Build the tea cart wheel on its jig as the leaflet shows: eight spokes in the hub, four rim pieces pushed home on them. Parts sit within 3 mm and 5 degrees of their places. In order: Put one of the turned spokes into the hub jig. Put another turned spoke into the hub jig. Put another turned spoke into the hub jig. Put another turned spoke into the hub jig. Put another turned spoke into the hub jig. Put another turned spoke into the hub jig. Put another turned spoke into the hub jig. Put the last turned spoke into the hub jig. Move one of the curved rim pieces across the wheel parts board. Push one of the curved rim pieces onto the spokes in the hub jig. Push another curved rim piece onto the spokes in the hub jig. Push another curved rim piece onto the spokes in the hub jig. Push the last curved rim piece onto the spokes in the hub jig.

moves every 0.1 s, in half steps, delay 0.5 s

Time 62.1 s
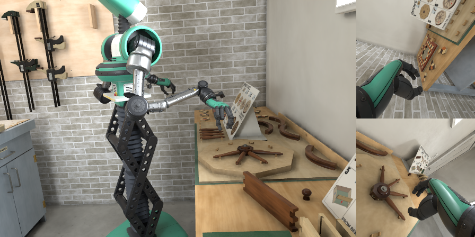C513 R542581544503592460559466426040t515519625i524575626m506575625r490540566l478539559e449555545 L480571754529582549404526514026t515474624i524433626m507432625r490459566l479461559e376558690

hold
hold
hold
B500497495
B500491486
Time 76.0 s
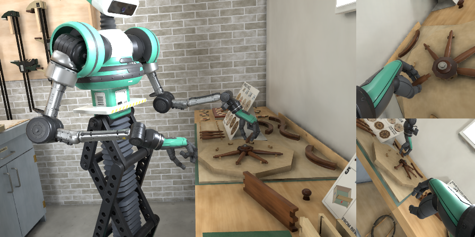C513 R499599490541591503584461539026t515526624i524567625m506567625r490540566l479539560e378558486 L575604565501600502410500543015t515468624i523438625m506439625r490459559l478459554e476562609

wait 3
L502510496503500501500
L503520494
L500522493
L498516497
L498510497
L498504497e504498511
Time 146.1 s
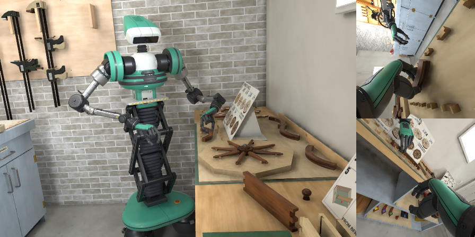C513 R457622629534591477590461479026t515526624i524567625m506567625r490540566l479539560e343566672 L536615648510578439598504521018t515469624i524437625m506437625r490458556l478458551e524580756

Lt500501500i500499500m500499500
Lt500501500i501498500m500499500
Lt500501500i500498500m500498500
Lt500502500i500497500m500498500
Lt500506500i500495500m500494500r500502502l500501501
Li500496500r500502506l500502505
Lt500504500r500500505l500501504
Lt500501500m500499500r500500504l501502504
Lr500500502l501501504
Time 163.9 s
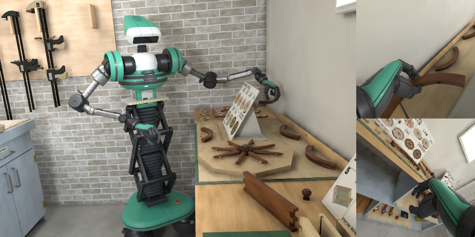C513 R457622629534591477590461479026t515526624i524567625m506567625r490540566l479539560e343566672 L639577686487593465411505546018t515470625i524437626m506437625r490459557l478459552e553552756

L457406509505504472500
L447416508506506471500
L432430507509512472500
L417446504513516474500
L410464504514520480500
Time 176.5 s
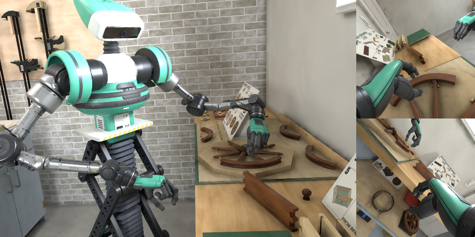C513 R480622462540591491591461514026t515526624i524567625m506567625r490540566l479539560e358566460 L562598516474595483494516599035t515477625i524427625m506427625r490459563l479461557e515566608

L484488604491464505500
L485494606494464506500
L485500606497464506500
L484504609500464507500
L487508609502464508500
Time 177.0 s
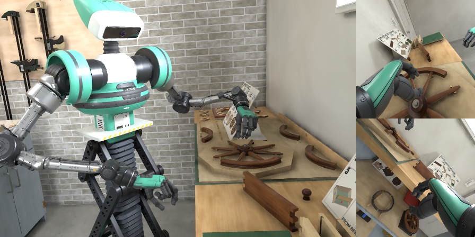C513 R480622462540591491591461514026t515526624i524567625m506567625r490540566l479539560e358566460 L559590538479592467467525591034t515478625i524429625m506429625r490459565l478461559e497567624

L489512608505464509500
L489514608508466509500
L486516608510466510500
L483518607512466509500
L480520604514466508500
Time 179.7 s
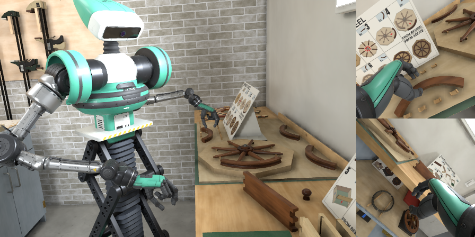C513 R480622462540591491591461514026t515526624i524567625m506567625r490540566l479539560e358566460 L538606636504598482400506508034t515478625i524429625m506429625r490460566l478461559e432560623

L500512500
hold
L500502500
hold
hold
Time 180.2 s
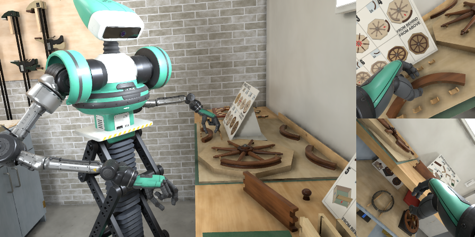C513 R480622462540591491591461514026t515526624i524567625m506567625r490540566l479539560e358566460 L538614635504598483400505508034t515478625i524429625m506429625r490460566l478461559e433563622

L500498500
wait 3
Lt500494500i500505500m500505501
Lt500489500i500511500m500510501
Lt500496499i500502500m500501500l501500500
Lt501490498i499504499m500504498r500500498l501500498
Lt501485495i499506498m500505497r500500497
Lt501483495i499508498m500508497l501500497
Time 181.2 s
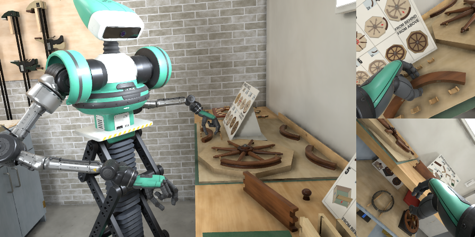C513 R480622462540591491591461514026t515526624i524567625m506567625r490540566l479539560e358566460 L538615635504598483400505508034t515478625i524429625m506429625r490460566l478461559e433563621

L500496500i499508498r500500497
L500486500i499508498r500500497l500500498
L503474494498500501500l500500498
L506462483497500499500r500500497l500500498
L512454465495502499500
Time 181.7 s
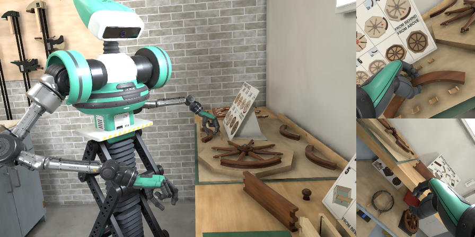C513 R480622462540591491591461514026t515526624i524567625m506567625r490540566l479539560e358566460 L538615635504598483400505508019t515468624i524435625m506435625r490460564l479461558e433563621

L520448447493502500500r500499497l500499498
L530448427490502499500
L534452411490502499500
L539458403489502497500t502485496r499499498l500499498
L540460401488502495500
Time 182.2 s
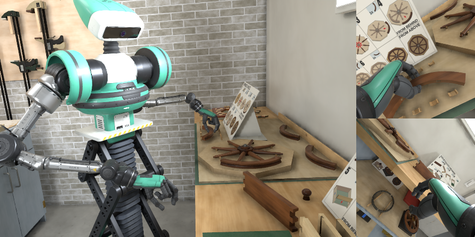C513 R480622462540591491591461514026t515526624i524567625m506567625r490540566l479539560e358566460 L539610633504598482400505508018t515468624i524435625m506435625r490460560l479460555e433562622

L541464400489500493500
L541468400491496492500r500498499
L545474402492492491500e541532488
L548478403494490490500e546518503
L549484405497488490500e558506520
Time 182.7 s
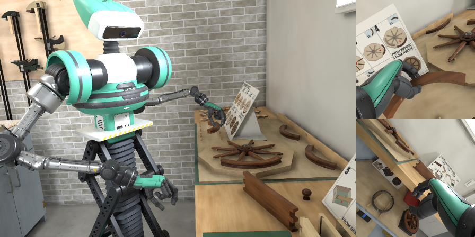C513 R480622462540591491591461514026t515526624i524567625m506567625r490540566l479539560e358566460 L547598612505596473401508509018t515468624i524435625m506435625r490459557l478459552e439565623

L551486408500488493500e570520505
L554490411502488496500e586538478
L562492411504488500500e602544461
L570496413506490503500e618534460
L577502418508494507500
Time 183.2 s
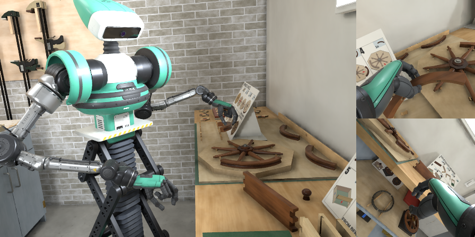C513 R480622462540591491591461514026t515526624i524567625m506567625r490540566l479539560e358566460 L558591588513594468401515504018t515468624i524435625m506435625r490457556l478459551e447571622

L584508426509500508500
L590516432508504509500
L594522439508506509500
L595528445508510509500
L590534452507512508500t503485495
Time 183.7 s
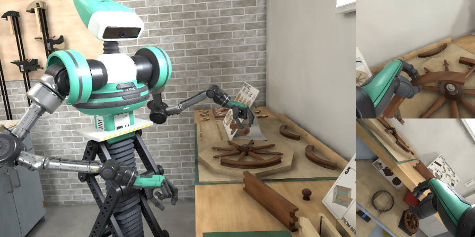C513 R480622462540591491591461514026t515526624i524567625m506567625r490540566l479539560e358566460 L573589565518594472402517494018t515468624i524435625m506435625r490457556l478459551e471578618

L581540460506510506500
L564540470505508504500
L542536480503508501500
L523528489
L509520495
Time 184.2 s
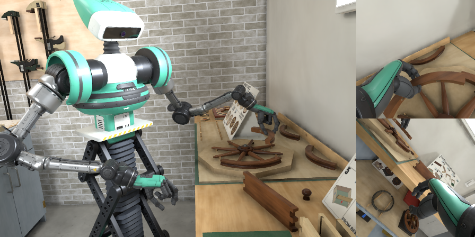C513 R480622462540591491591461514026t515526624i524567625m506567625r490540566l479539560e358566460 L598595547507598480400507500018t515468624i524435625m506435625r490457556l478459551e506576603

L500510500500500500500
hold
hold
L500500500
hold
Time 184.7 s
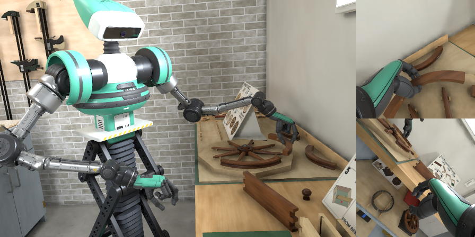C513 R480622462540591491591461514026t515526624i524567625m506567625r490540566l479539560e358566460 L611603542504598483400505506018t516468624i524435625m506435625r490457556l478459551e513573596

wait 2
L496510500498502501500
L492520502499504503500
L492524502499504503500
L496518500
L496512500
L491506501
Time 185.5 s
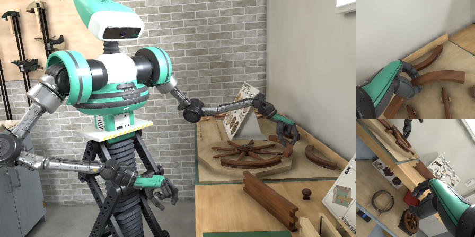C513 R480622462540591491591461514026t515526624i524567625m506567625r490540566l479539560e358566460 L611604541504598483400505506018t516468624i524435625m506435624r490457556l478459551e513573596

L488502500
L485502502
L485502502
L485502502
L485502502
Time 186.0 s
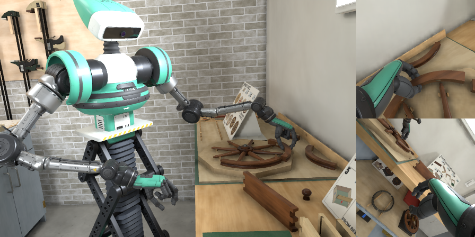C513 R480622462540591491591461514026t515526624i524567625m506567625r490540566l479539560e358566460 L609609542502598482400503508018t516468624i524435625m506435625r490457556l478459551e512574596

L487502501t501486495i499509497m499507498
L491502501
hold
hold
hold
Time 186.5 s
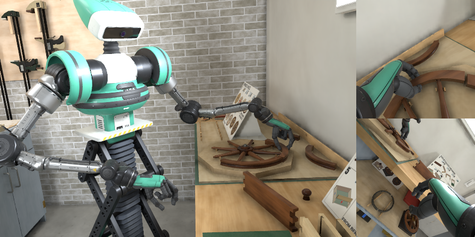C513 R480622462540591491591461514026t515526624i524567625m506567625r490540566l479539560e358566460 L606609542502598482400504508018t516468624i524435625m506435625r490457556l478459551e509576598

hold
L497500499t500493498i499505499m500504499
Lt500501500i500501500m500501500
Li500499500m500499500
L497498499t500502500i500499500m500499500
L497492499t500502500i500498500m500498500
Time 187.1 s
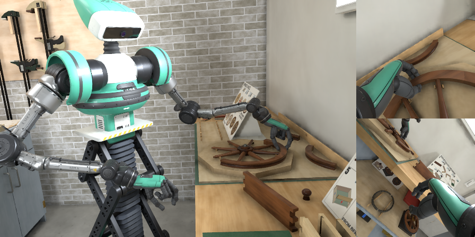C513 R480622462540591491591461514026t515526624i524567625m506567625r490540566l479539560e358566460 L605609542502598482400504508019t516468624i524434625m506434625r490457556l478459551e508576599

L498484501t500503500i500498500m500498500
L500472504498502497500t500504500i500497499m500497499
L502464511498506492500i500497499m500497499
L503460521495510484500t500504500i500499500m500499500r500501502l500501501
L504462530496512477500t500504500r500503503l501503503
L506468538497514471500t500503501r500502506l500502505
L510474541497514467500t500502501r500501504l500501503
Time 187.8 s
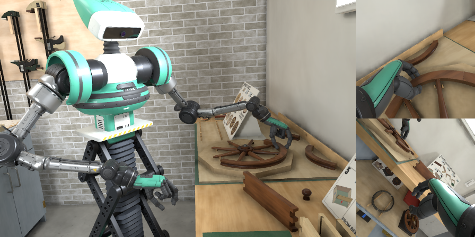C513 R480622462540591491591461514026t515526624i524567625m506567625r490540566l479539560e358566460 L604607542502598482400504508025t516471624i524430626m506430626r490457556l478459551e508576599

L513480543501508465500r500500503l500500502
L513484543505502465500t500501500r500499504l501500502
L515488542509494464500
L518492538511488468500r500500502
L518498536516482472500r500500502l500500502
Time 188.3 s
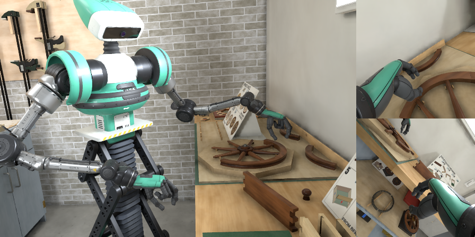C513 R480622462540591491591461514026t515526624i524567625m506567625r490540566l479539560e358566460 L606598550521595478405525518032t515476624i524429625m506429625r490460561l478461555e502575609

L518500531518478476500r500501501
L520502530520474479500l500500502
L522504529520472483500r500501501
L521508527521470488500
L522510526523468491500
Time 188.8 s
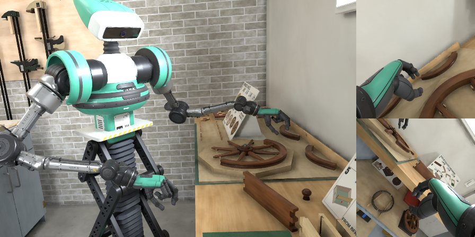C513 R480622462540591491591461514026t515526624i524567625m506567625r490540566l479539560e358566460 L611594561549587488415550517033t515477624i524429625m506429625r490459565l479461558e493579610

L524512530523466496500
L525512532522466499500
L526512536523468503500
L528512540523468508500
L530514547521470513500
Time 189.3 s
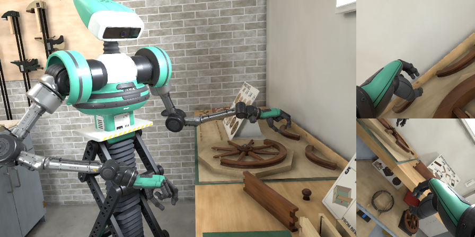C513 R480622462540591491591461514026t515526624i524567625m506567625r490540566l479539560e358566460 L617595569559579513420559508033t515477624i524429625m506429625r490460566l479461559e490584597

L531514554519472517500
L531514561518476522500
L532514567514480529500
L533514573510488533500
L531514577507494535500
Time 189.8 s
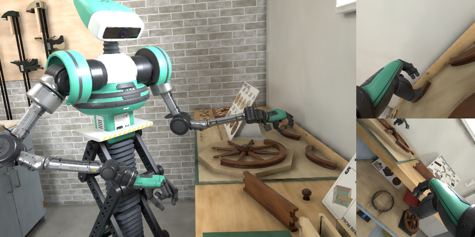C513 R480622462540591491591461514026t515526624i524567625m506567625r490540566l479539560e358566460 L623598579549575545418557496033t515477624i524429625m506429625r490460566l479461560e496585581

L527514574502498536500
L524512569497502534500
L518510559495504528500
L513508546496504521500
L506506527496502514500
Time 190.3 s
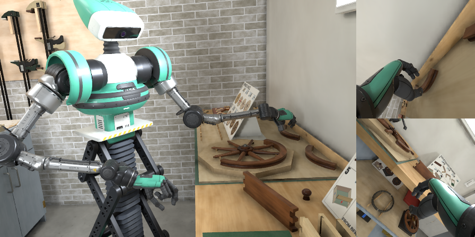C513 R480622462540591491591461514026t515526624i524567625m506567625r490540566l479539560e358566460 L631603599520576561407534488033t515477624i524429625m506429625r490460566l479461560e515575580

L504502511
L502502503
hold
hold
hold
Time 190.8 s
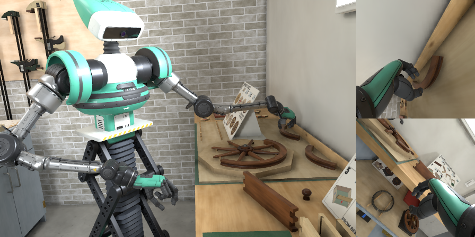C513 R480622462540591491591461514026t515526624i524567625m506567625r490540566l479539560e358566460 L635606613502580559401511489033t515477624i524429625m506429625r490460566l479461560e525565584

hold
L502506499500502500500
L502514499
L503526501
L503534501501502502500
L503532501
L500526500
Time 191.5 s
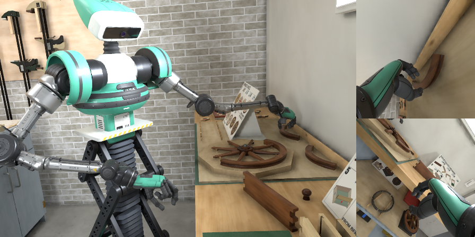C513 R480622462540591491591461514026t515526624i524567625m506567625r490540566l479539560e358566460 L635606613502581559401511489033t515477624i524429625m506429625r490460566l479461560e525564584

L500518500
L500512500
hold
L500502500
hold
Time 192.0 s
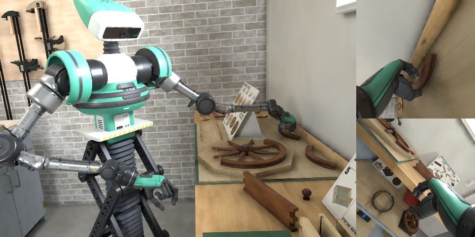C513 R480622462540591491591461514026t515526624i524567625m506567625r490540566l479539560e358566460 L636613613502580559401510491033t515477624i524429625m506429625r490460566l479461560e527562584

hold
hold
Lt500494500i500506500m500506500
Lt500489500i500511500m500511500
Lt500494499i499503499m500503499r500499499
Lt500499500i499502500m500501500r500499500
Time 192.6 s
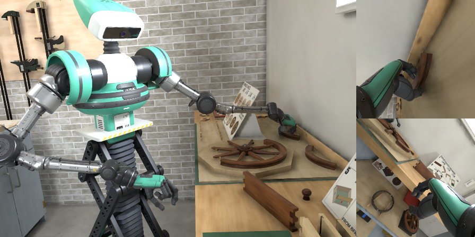C513 R480622462540591491591461514026t515526624i524567625m506567625r490540566l479539560e358566460 L636616613503580559401510491033t515477624i524429625m506429625r490460566l479461560e527562584

Lt500495498i499504499m500504498
Lt501486496i499509498m500509497r500500498l500499498
Lt502477492i499513496m500512495r500500497l501500497
Lt502476492m499512496l501499497
L500494500r500500497l501499497
L500488500m499511496r500500497
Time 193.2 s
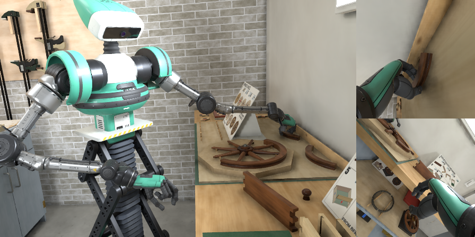C513 R480622462540591491591461514026t515526624i524567625m506567625r490540566l479539560e358566460 L636616613503580559401510491022t515471624i523435625m506435625r490459566l479461560e527562584

L497476495502502499500l500500498
L492462486503504498500r500500497l500500498
L486450471506510499500
L476446454507516500500r500499497l500499498
L464446442509524499500
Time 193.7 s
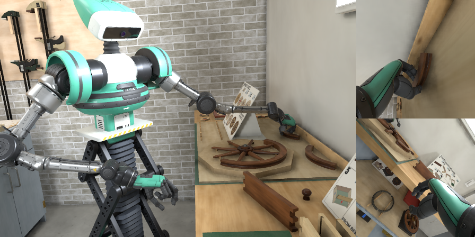C513 R480622462540591491591461514026t515526624i524567625m506567625r490540566l479539560e358566460 L636615613502580559401510491018t515470624i524437625m506437625r490459562l479460555e527562584

L453450435511530498500
L447458436508534498500i498512496r499499498l500499498
L444464440506536499500
L443470450504536500500
L443474457502538499500
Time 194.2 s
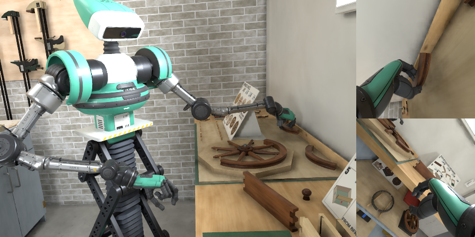C513 R480622462540591491591461514026t515526624i524567625m506567625r490540566l479539560e358566460 L631603605511577563401511503018t515470624i524437625m506437625r491459558l479459553e518571583

L441480467500538500500
L440484472500538500500
L440488480498536501500
L438492485497536502500
L437494488497538502500
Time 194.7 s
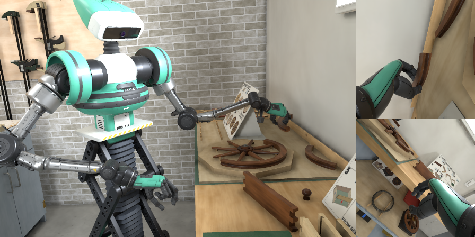C513 R480622462540591491591461514026t515526624i524567625m506567625r490540566l479539560e358566460 L619594591530574561406512531018t515470624i524437625m506437625r490458556l478458551e504580587

L435496492497538502500
L432498495497538502500
L432500498497538502500
L429502502498538504500
L426506504499538503500
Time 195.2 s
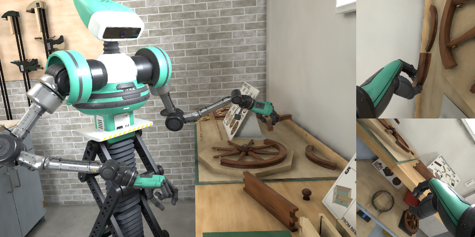C513 R480622462540591491591461514026t515526624i524567625m506567625r490540566l479539560e358566460 L604591584548574547421513560018t515470624i524437625m506437625r490458556l478458551e489584599

L425508506501538502500
L423512510501538502500
L423516515499538503500
L424522521500536504500
L434530526501532506500e451450531
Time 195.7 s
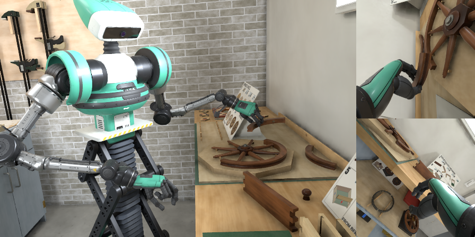C513 R480622462540591491591461514026t515526624i524567625m506567625r490540566l479539560e358566460 L586591582559576527445513583018t515470624i524437625m506437625r490458556l478458551e473579617

L447538528501528509500e463482503
L464540526500522507500e478498494
L478538518500516507500
L491530512500508504500
L497520506
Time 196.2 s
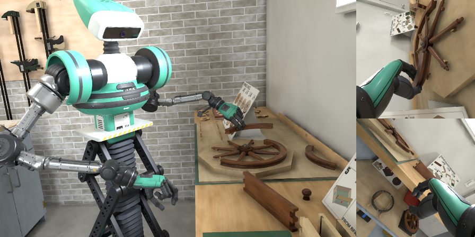C513 R480622462540591491591461514026t515526624i524567625m506567625r490540566l479539560e358566460 L567595585563577508475511596018t515470624i524438625m506437625r490458556l478458551e456564633

hold
Lt503477492m500512494r500499500
L500500500
hold
hold
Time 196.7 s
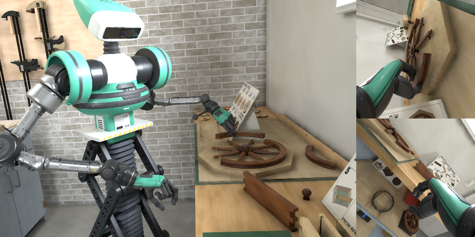C513 R480622462540591491591461514026t515526624i524567625m506567625r490540566l479539560e358566460 L560604589560580499489510599018t515470624i524438625m506437625r490458556l478458551e450561633

hold
hold
hold
L503508498503502498500
L504518495505504497500
L504522495
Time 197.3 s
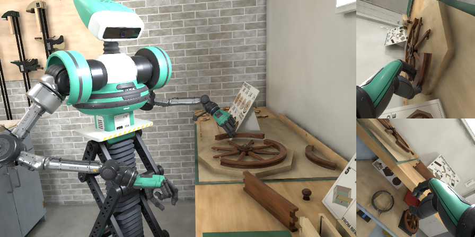C513 R480622462540591491591461514026t515526624i524567625m506567625r490540566l479539560e358566460 L559605589560580499489510599018t516470624i524438625m507437625r490457556l478458551e450562633

L500520496
L500514496
L498506492499500498500
L498500489
L498500485
L500500484
L500500484
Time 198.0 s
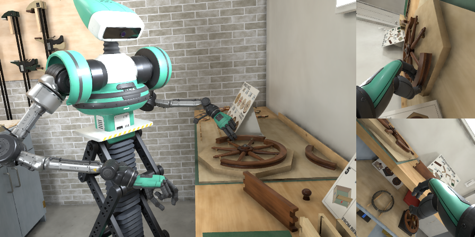C513 R480622462540591491591461514026t515526624i524567625m506567625r490540566l479539560e358566460 L560609588561579500491508599018t516470624i524438625m507437625r490457556l478458551e451563632

L499500487
L499500487
hold
L500500496m499510496
hold
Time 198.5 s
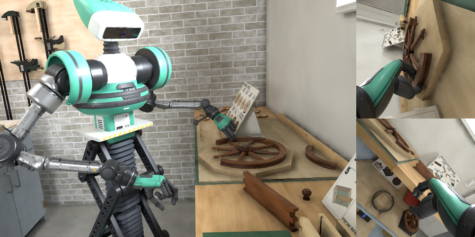C513 R480622462540591491591461514026t515526624i524567625m506567625r490540566l479539560e358566460 L560610585561579499491508599018t516470624i524438625m507437625r490457556l478458551e451564631

hold
hold
Lt501488497i499505499m499505498
Lt500499500i500500501m500501500
L500498496t500501500i500499500m500499500
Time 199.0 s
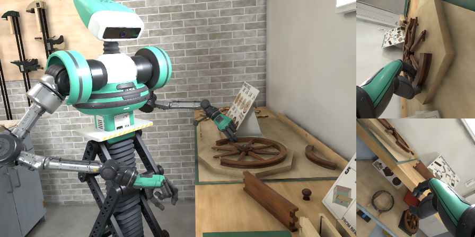C513 R480622462540591491591461514026t515526624i524567625m506567625r490540566l479539560e358566460 L560610583561579499491508599018t516471624i524438625m507438625r490457556l478458551e451564631

L501498497t500501500i500498500m500498500
L500492500t500501499i500497499m500497499
L502484499t500501499i500496500m500496500
L510468497498498501500t500504499i500493500m500494500r500501502l500501503
L523452496493494504500t499503500m500495501r500502506
L542438489487488505500r500501505l501502506
L559434482483482507500t499500500l500501504
L576434472483476510500t500499500m500499500r500500502l500500503
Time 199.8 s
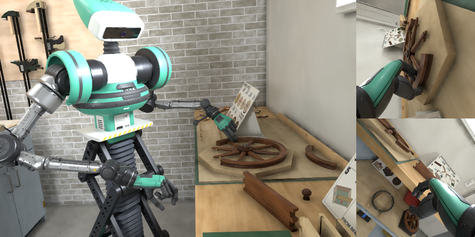C513 R480622462540591491591461514026t515526624i524567625m506567625r490540566l479539560e358566460 L560609583561579499491508599024t516475625i524436625m507435624r490457556l478458551e451564631

L586440461481470511500i500499500r500500502l500500502
L592448451484468512500
L589458442486466512500r500500502e606522464
L587466435490464510500r500500502l500500501e606520452
L587474431493464511500e606514443
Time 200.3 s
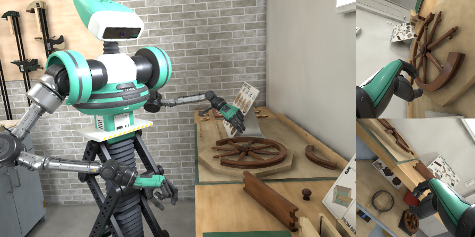C513 R480622462540591491591461514026t515526624i524567625m506567625r490540566l479539560e358566460 L571594579557582498478518596033t515478624i524430625m507430625r490459562l478460557e464566633

L585486432493464511500
L584496433493464511500r500501501l501501501
L577508437493462508500
L569516439493462508500
L559526443492464509500
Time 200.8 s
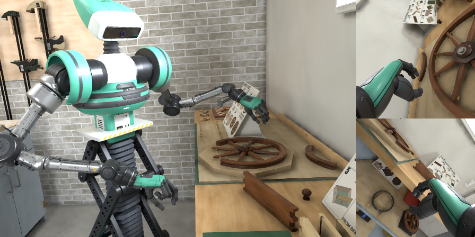C513 R480622462540591491591461514026t515526624i524567625m506567625r490540566l479539560e358566460 L594584565547588504449524582033t515477624i524429625m507429625r490459565l478460559e491570623

L554530446491464508500
L548536447491464508500
L544542449491464508500
L540544449490464506500
L538546450489466504500
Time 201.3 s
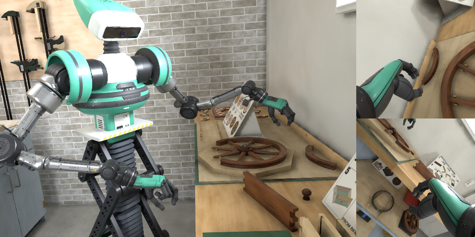C513 R480622462540591491591461514026t515526624i524567625m506567625r490540566l479539560e358566460 L613586550535593511422522559033t515477624i524429625m507429625r490460566l479461560e511571604

L535546452489466504500
L529546455490468503500
L524540461492474502500
L517534469494480501500
L510522481496488500500
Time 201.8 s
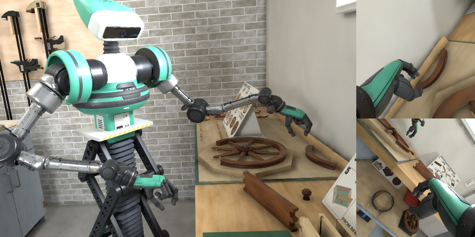C513 R480622462540591491591461514026t515526624i524567625m506567625r490540566l479539560e358566460 L625596538525596512406520529033t515477624i524429625m507429625r490460566l479461560e519571582

L503514489497494499500
L501506497500498500500
hold
hold
hold
